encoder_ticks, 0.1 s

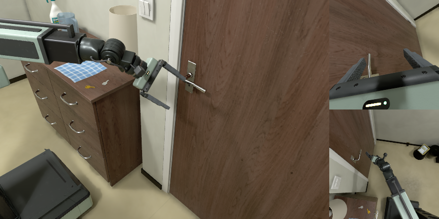R joints 56 83 14 -39 35, 529 -646 1054, 56 -56 -61, -77 -8 -63, 110. Torso joints 709. Camera -27 -1097 1572, 57 51 -64, 68 -73 3
2688,83,2209,1606,2446,110,709

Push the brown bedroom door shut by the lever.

done
